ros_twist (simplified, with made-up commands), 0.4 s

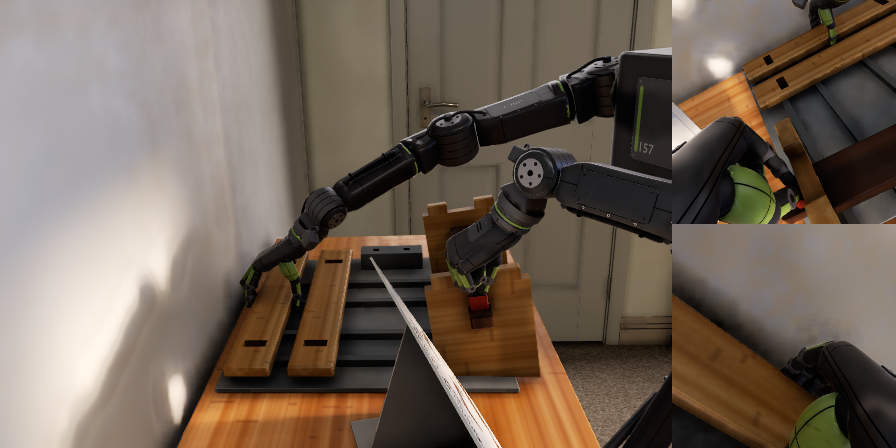R 727 -317 39, 7 -2 -100, 93 -36 7, 74, tips 15 2 124, 21 93 126, 4 91 125, -12 91 122, -28 93 108. L 469 41 176, -23 -20 -95, -91 40 14, 0, tips 15 -40 123, 16 -56 125, 7 -44 66, -10 -41 59, -21 -41 53. Base. Camera 904 828 599, -25 -91 -33, -96 29 -6

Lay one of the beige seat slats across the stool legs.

right_twist: {linear: {x: 0.000, y: 0.000, z: 0.005}, angular: {x: 0.01, y: 0.01, z: 0.00}}
right_gripper: {position: 0.056}
right_thumb: {thumb_x: 0.004, thumb_y: 0.072, thumb_z: -0.010}
right_index: {index_x: -0.003, index_y: -0.035, index_z: 0.002}
right_middle: {middle_x: 0.000, middle_y: -0.011, middle_z: -0.001}
right_ring: {ring_x: 0.000, ring_y: -0.001, ring_z: 0.000}
right_little: {little_x: 0.000, little_y: -0.006, little_z: 0.001}
left_twist: {linear: {x: 0.042, y: 0.182, z: 0.081}, angular: {x: -0.31, y: 0.01, z: 0.05}}
left_gripper: {position: 0.039}
left_thumb: {thumb_x: 0.000, thumb_y: 0.040, thumb_z: -0.002}
left_index: {index_x: -0.002, index_y: -0.039, index_z: -0.002}
left_middle: {middle_x: 0.000, middle_y: 0.002, middle_z: 0.014}
left_ring: {ring_x: 0.000, ring_y: -0.003, ring_z: 0.007}
left_little: {little_x: 0.001, little_y: 0.003, little_z: 0.010}
cmd_vel: {linear: {x: 0.000, y: 0.000}, angular: {z: 0.000}}
